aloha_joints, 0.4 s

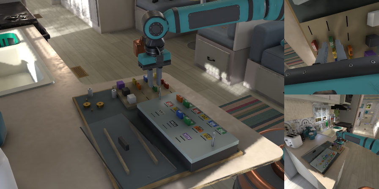R joints 41 10 87 0 83 72, 590 -458 57, 0 0 -100, 92 -39 0, 21. Camera 1342 208 608, -61 -60 -51, -69 73 -3
[0.713, 0.173, 1.524, 0.001, 1.441, 1.257, 0.19]

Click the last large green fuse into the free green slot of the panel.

[0.712, 0.175, 1.553, 0.001, 1.410, 1.258, 0.19]
